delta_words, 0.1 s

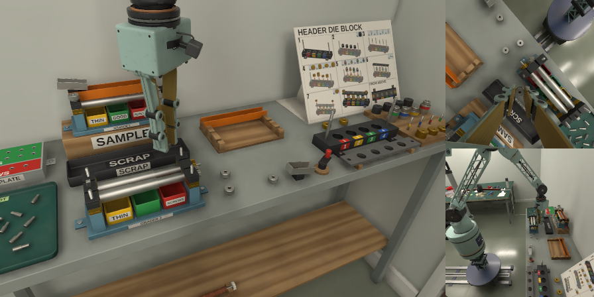R -116 354 568, 0 100 1, -43 1 -91, 23. Base. Camera 472, 2 56 83, 100 -3 0

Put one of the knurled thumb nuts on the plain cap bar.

R right 13 up 22 near 19 ccw 17 close 8 B500500500
